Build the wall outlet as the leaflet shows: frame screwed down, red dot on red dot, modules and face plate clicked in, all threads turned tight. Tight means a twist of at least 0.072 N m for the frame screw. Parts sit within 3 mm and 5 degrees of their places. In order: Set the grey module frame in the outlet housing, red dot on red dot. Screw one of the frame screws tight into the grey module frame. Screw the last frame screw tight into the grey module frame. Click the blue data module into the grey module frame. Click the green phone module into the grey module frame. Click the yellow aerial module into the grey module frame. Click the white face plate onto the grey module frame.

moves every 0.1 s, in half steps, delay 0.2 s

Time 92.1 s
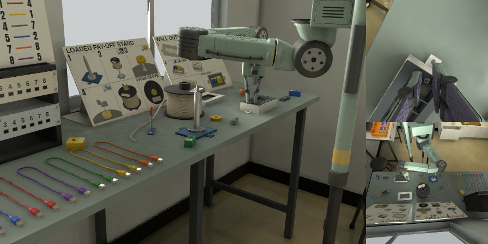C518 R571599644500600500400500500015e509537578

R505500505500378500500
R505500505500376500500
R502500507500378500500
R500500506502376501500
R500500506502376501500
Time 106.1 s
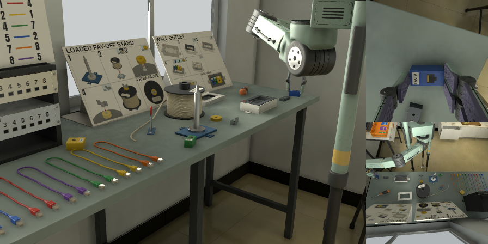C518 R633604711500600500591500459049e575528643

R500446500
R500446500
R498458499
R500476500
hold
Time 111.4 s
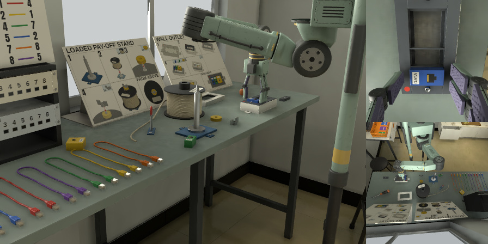C518 R575598650500600500577500436068e513523585

R475460477500478500500
R449468456500458500500
R424476433500438500500e482484386
R410480419500426500500
R402484415498424499500
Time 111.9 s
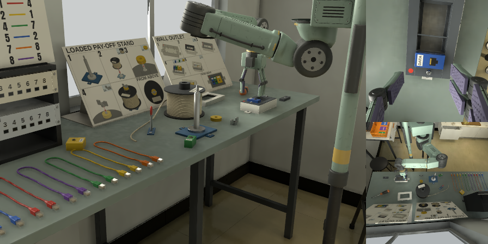C518 R569591645500600500585500448068e512518576

R400484414498428499500
R396486415498430499500
R394488417500432500500
R394490421499434502500
R394492423498438501500
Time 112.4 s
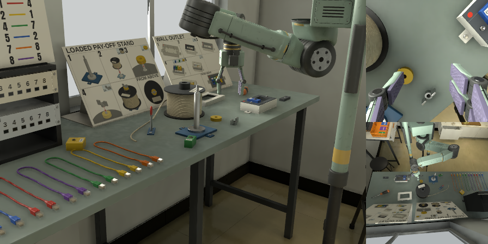C518 R544586623500600500599500512068e513515538

R392494424498440499500
R390498422498438499500
R395502417498440501500
R399504412498440501500
R409506404499442502500e542508443
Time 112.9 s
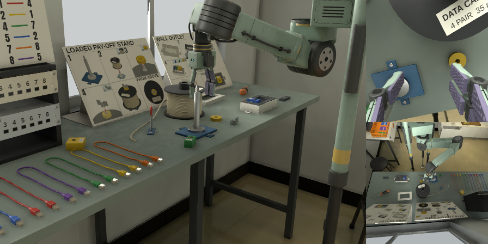C518 R516584603501600501577499564068e524514513

R420510395499442502500
R449514386499450502500
R478514379499460502500
R519514381498478501500
R550514395498496499500
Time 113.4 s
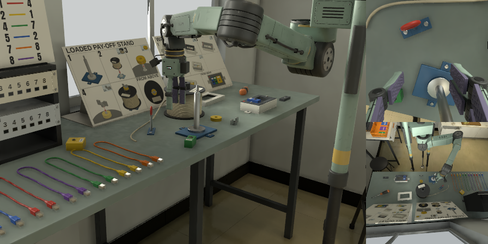C518 R494587573500600501531499595068e540516492

R562518421498508499500
R554522450500512500500
R535530478
R512532493
R502522501
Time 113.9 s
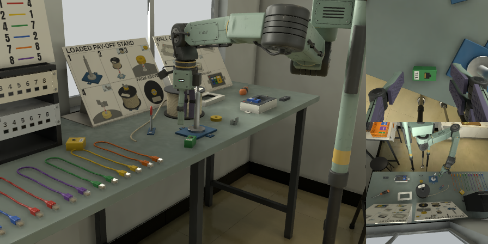C518 R505591552500600501529500596068e558518480

hold
hold
hold
R500518500500502500500
R501534498
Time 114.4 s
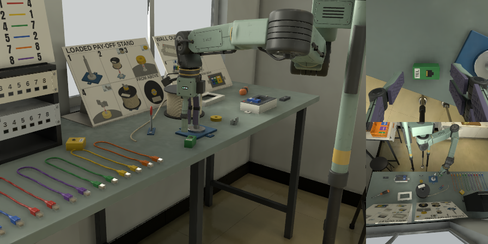C518 R506595551500600500530500595068e559519479

R501536498500502500500
R501528498
R500524500
R500522500
R500512500
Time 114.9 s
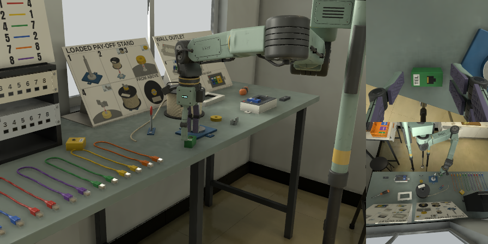C518 R506603551500600500532500595068e557522479

hold
hold
R500500500500500500469
hold
hold
hold
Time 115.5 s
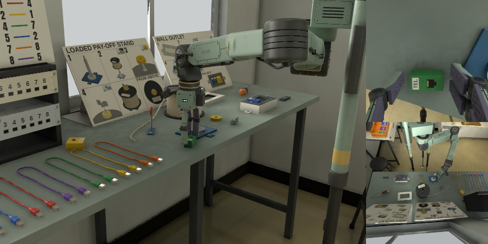C518 R506605551500600500532500595063e557524478

hold
hold
hold
hold
R500494500
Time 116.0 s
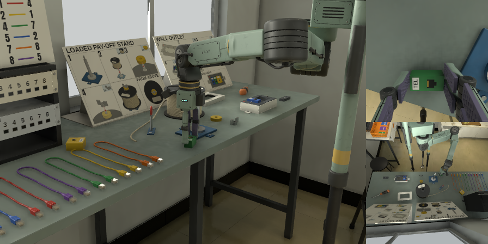C518 R506605551500600500532500595049e557524478

R500482500
R500466500
R500450500
R500446500
R500452500
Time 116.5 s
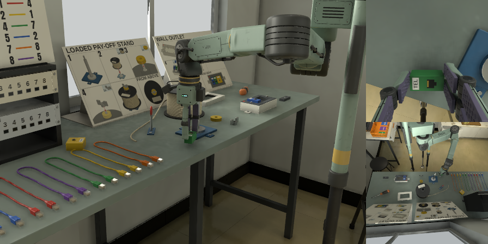C518 R506600551500600500532500595049e558522479

R500468500
hold
hold
hold
R500500500
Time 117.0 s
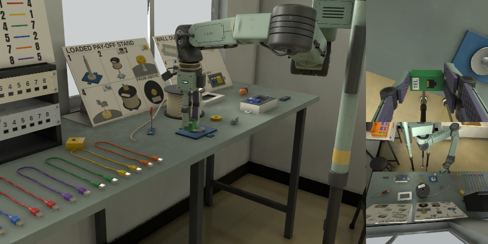C518 R506591551500600500532500595049e560517479

R502494501500502500500
R509468504500516500500
R518438511500534500500e508488500
R526412525500558500500
R534398544500578500500
R537400565498584499500
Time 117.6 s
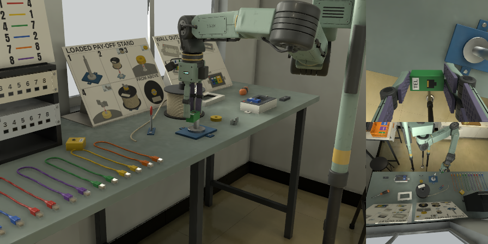C518 R509582553500600500547500588049e561515479

R538408584499584498500
R538430599499574498500
R542448610501564498500
R548470618501552498500
R553490621502542499500e403502588
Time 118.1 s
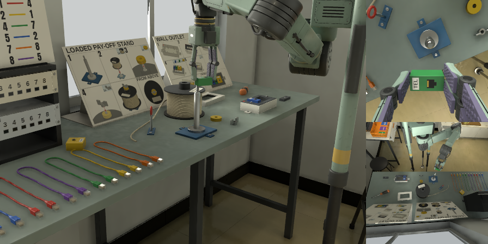C518 R520558576500600499595501531049e547508490

R558510618502530499500e405512595
R564522614502524499500e404526605
R567530606500522500500e419514611
R574536606502522501500e426520625
R575540600502520501500e438524627
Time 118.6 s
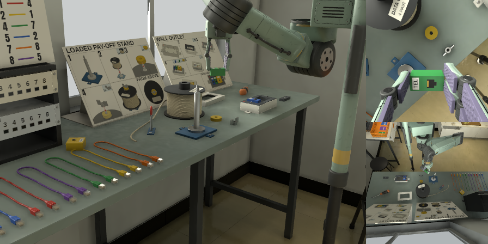C518 R534559603500600500600500505049e528508511

R580544597502524499500e453516633
R583546596501528498500e467504634
R586546592502530499500e483500638
R584546590502534501500e492506636
R583548588502540501500
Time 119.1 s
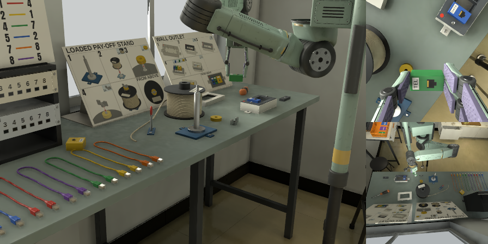C518 R554570629500600499598500482049e513511545

R583548588502544499500
R579550585502546499500
R566550571502544499500
R550548554502538499500
R527544532502522499500
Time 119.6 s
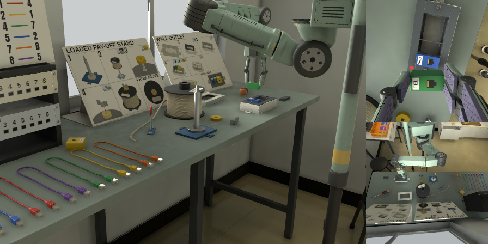C518 R576583651500600499585500447049e515515581

R507538512
R499524502
hold
hold
hold
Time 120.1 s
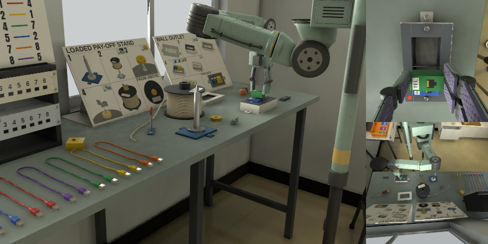C518 R581592656500600500577500436049e517521593

R498510499
R498518499
R498522499
R500520500
R500520500
R500520500
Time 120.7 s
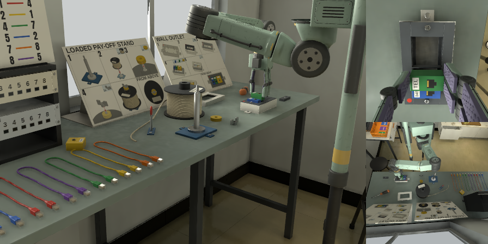C518 R580595656500600500577500436049e517523593

R500520500
R500524500
R500520500500500500500
hold
hold
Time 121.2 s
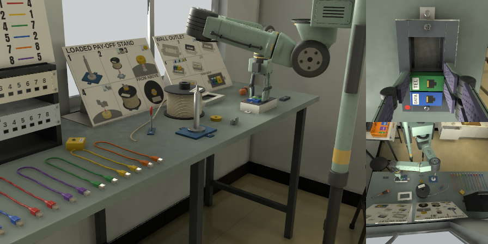C518 R580599656500600500577500436049e516524594

R500504500
R500498500
hold
R500496500
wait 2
R500498500500500500519
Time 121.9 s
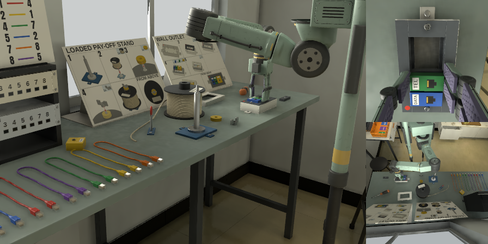C518 R580599656500600500577500436049e516524594

hold
hold
hold
hold
hold
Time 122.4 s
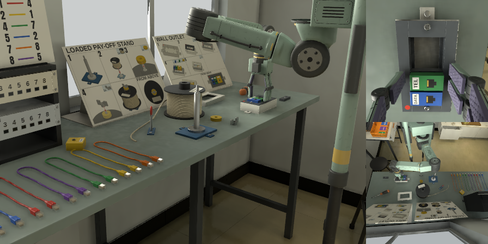C518 R580599656500600500577500436067e516524594

R500488500
R498468499
R487452488500496500491
R467444469500488500500
R443444448500482500500
R424446435500478500500
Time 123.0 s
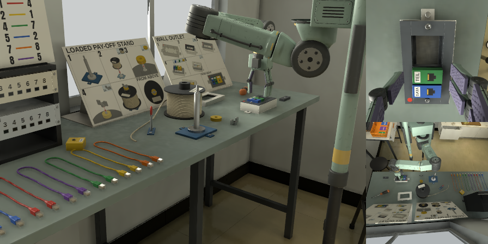C518 R579593656500600500578500437068e516521591

R413450430498478499500
R406452426498480499500e485496374
R403460427498482499500
R397466428498484501500
R398472430498486501500
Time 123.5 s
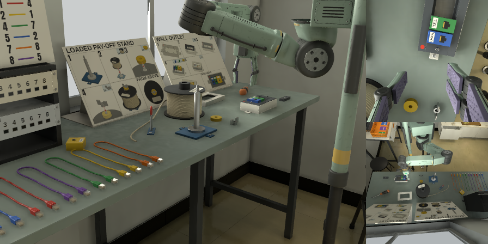C518 R557578637501600501588500453059e511516556

R394474429499488502500
R396482430500490500500
R394488429498490499500
R392494429498490501500
R393498427498490501500
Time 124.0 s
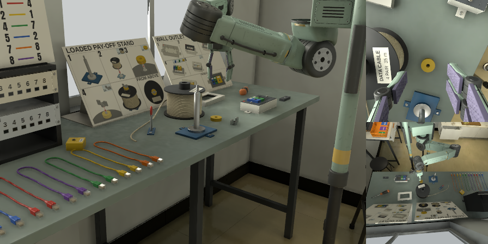C518 R533571621500600501593500463059e514518532

R397504428499490502500
R395508427499490502500
R397514426498490501500
R396518421498490501500
R399520420499488502500
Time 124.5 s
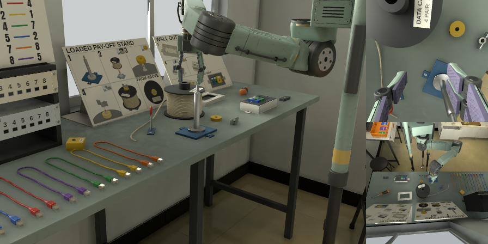C518 R506571602500600501596500471059e520524513

R403522421500488500500
R401524421499486502500
R405528422499486502500
R403528419499486502500
R404528417499486502500
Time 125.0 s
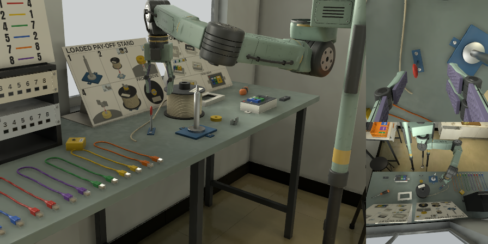C518 R480576581501600500598499482059e525529504

R403526419499486502500
R403528421499486502500
R402526423499488502500
R402526423498488501500
R401524427498488501500
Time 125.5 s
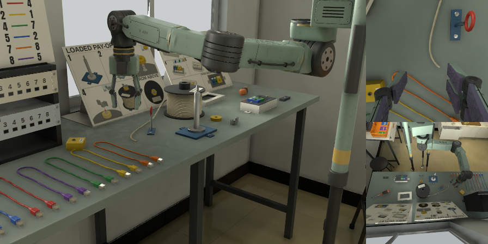C518 R455583560501600501600499494059e525533504

R401526429499490504500
R410526441499494504500
R431528457
R455530476
R476534490
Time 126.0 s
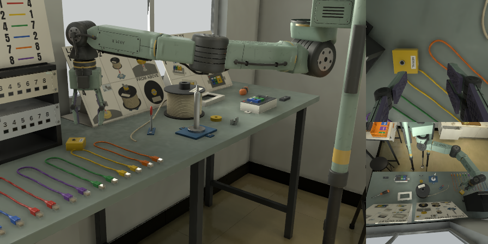C518 R430590541501600501600499503059e516536516

R491528502
R499516504499498502500
hold
hold
hold
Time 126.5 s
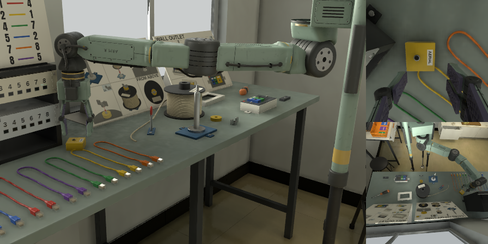C518 R424596537500600500600500504059e513539523

R487512509500502500500
R479522515
R481530516
R492528506
R498526499
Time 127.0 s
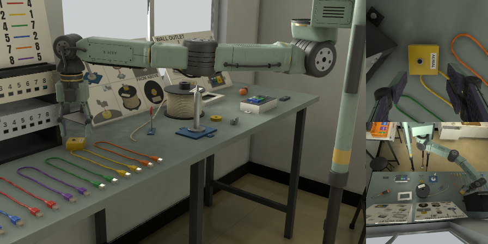C518 R422599539500600501600500503059e512540527

R500522500
R499514502
hold
hold
R500498500500500500478
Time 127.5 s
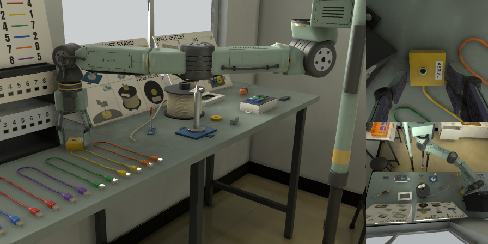C518 R421605540500600500600500504059e511543529

hold
R500500500
hold
hold
hold
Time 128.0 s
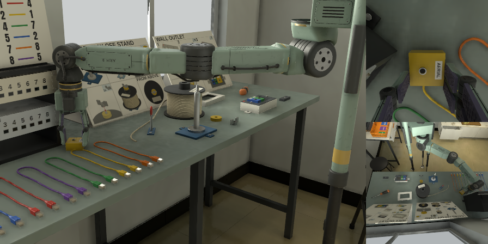C518 R421604540500600500600500504049e511543529

hold
hold
R500498500
R500488500
R500474500
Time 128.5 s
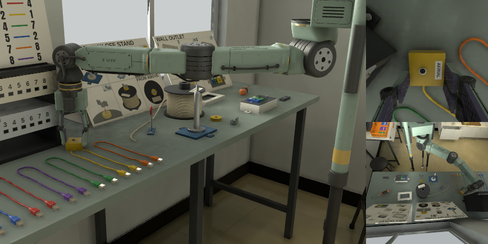C518 R421604540500600500600500504049e511543529

R500458500
R500446500
R500448500
R500458500
R500476500
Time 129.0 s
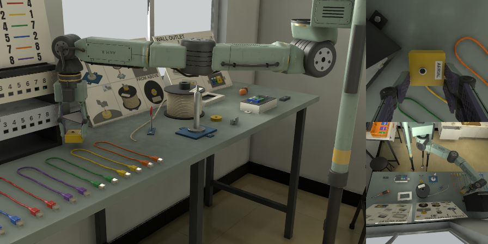C518 R421597540500600500600500504049e511539529

hold
hold
hold
R523482516500508500500
R548466537500518500500
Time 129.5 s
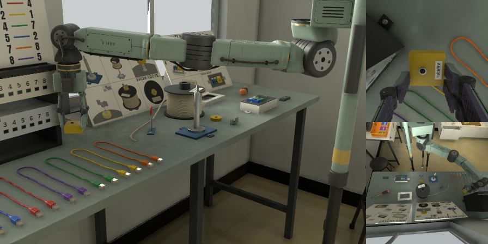C518 R421591540500600500600500504049e511537530

R576460557500532500500
R595464572501544498500e538488425
R605468581501552498500e535496437
R607468581501558498500e529492454
R607470581501564496500
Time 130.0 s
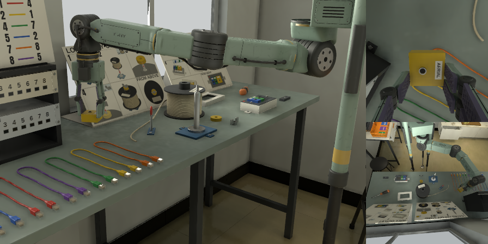C518 R437583553499600499598501478049e519533511

R607472581501568496500
R605476581501572496500
R609476582501578496500e507476496
R609476580501582498500e506466502
R609478580501584498500e500474508
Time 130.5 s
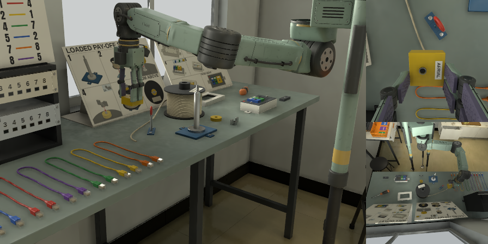C518 R462577571499600500573501432049e523531506

R608482578501586496500
R610484578501590496500
R614486579501594498500e486478531
R614490579501594498500e486466540
R614494579501594498500
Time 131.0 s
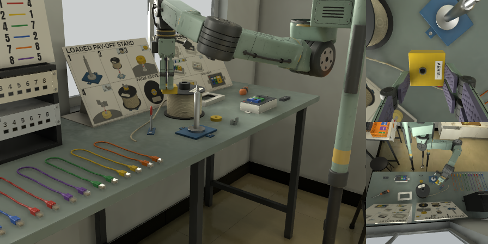C518 R490571592499600500506500400049e523526508

R610498576501592498500
R610500576501590498500
R614504577501590498500
R612508577501588498500
R610512576501586498500
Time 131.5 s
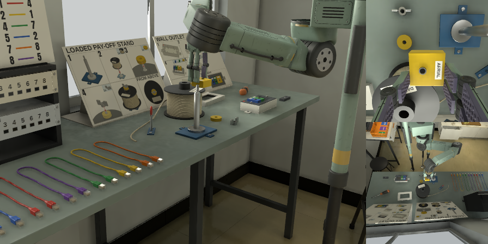C518 R520570612499600500430499428049e516522522

R608516578501580498500
R609518580501578498500
R607522581501572498500
R605524581500568500500
R603528582502560501500
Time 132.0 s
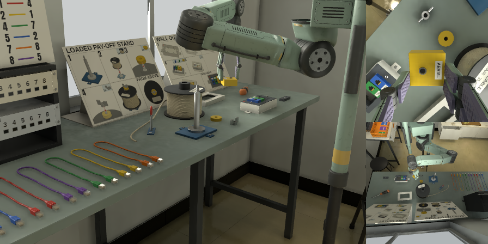C518 R548573632500600500400500496049e508525552

R602530584502556499500
R598534585501550498500
R590536583501544498500
R575538571502534499500
R558538556502524499500
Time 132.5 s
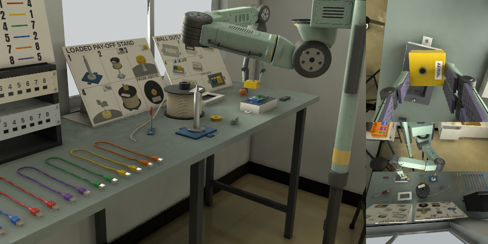C518 R575581653500600499413500549049e513528588

R529538530
R509536513502504501500
R499522502
hold
hold
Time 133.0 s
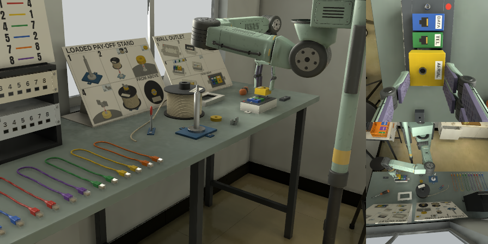C518 R588591665500600499424500564049e521533605

hold
R499510502500498500500
R499518502
R499522502
R500520500
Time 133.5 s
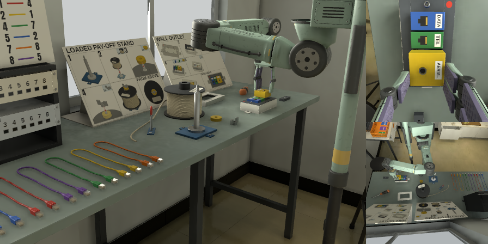C518 R588593665500600500423500564049e520533605

R500520500
R500522500
R500524500
R500524500
R500524500
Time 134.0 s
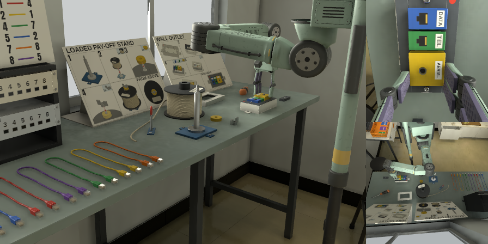C518 R588598665500600500423500564049e520536605

hold
hold
R500506500
R500498500
R500496500
hold
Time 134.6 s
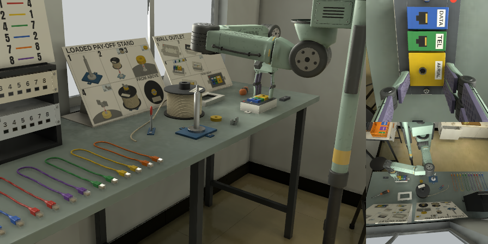C518 R588599665500600500423500564049e520536605

hold
R500496500500500500519
hold
hold
hold
R500502500
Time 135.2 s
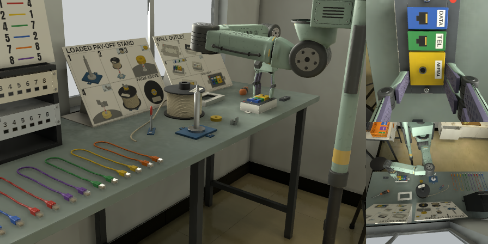C518 R588598665500600500423500564057e520536605

hold
R500490500
R500470500
R493458502500484500540
R484462504500458500540
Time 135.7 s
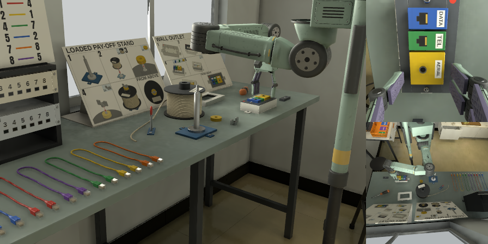C518 R588597665500600500423500564068e520536605

R471472509500432500540
R457478514500414500539
R446484517500404500500
R440486517500402500500
R437490519500404500500
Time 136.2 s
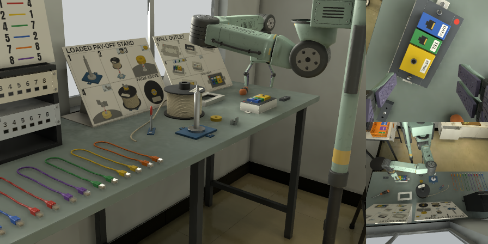C518 R580588667500600500401500517092e519530602

R435492520500402500500
R435496520500402500500
R435500520500404500500
R431502519502404501500
R433502520502404501500
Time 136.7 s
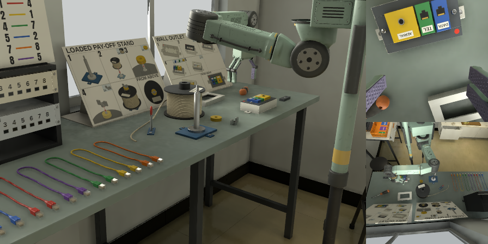C518 R564586672500600499425500434111e517526596

R433504520499404502500
R430506521499402502500
R433510520502404501500
R433512520502404501500
R437516519500404500500
